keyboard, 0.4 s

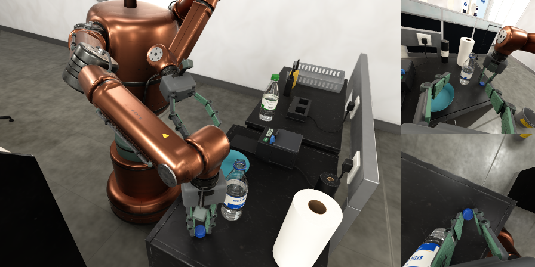R 24 576 375, 0 100 0, -98 0 -17, 30. L 20 405 585, 50 47 -73, -83 0 -56, 100. Camera 1423, 3 59 81, 100 -4 0

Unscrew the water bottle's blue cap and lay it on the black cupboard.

R> f8 x6
